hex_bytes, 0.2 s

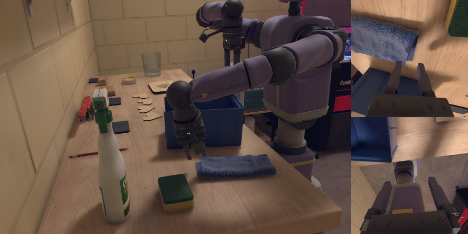R 183 196 959, 0 100 0, -21 0 98, 68. L 37 357 641, 20 96 21, -98 20 -1, 28. Camera 408, -2 37 93, 100 5 0

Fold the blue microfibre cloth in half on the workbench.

8008008008008008000008017D27F980D8338F094C
